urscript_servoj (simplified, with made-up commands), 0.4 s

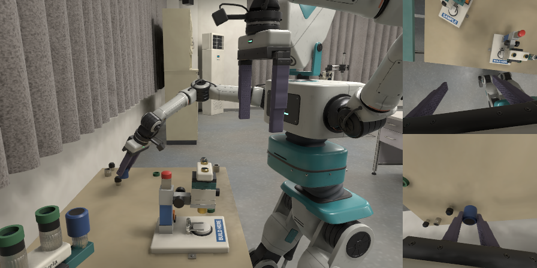R joints 98 30 -120 70 -109 62 -93, 681 -314 857, 45 -31 -84, 59 81 1, 38. L joints -17 136 38 89 134 -101 26, 401 330 1178, 0 0 -100, 0 -100 0, 128. Torso joints 322. Base. Camera 666 843 1284, -26 -94 -24, -96 27 0
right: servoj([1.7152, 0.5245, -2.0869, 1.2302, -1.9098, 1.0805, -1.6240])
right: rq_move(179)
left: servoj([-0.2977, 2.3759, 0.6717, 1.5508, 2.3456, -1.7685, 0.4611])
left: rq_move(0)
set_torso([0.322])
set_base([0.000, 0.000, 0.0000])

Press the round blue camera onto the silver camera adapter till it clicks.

right: servoj([1.9213, 0.5227, -2.0374, 1.5715, -1.8497, 1.3503, -1.3822])
right: rq_move(255)
left: servoj([-0.2964, 2.3757, 0.6718, 1.5514, 2.3453, -1.7688, 0.4612])
set_base([0.000, 0.000, -0.0001])
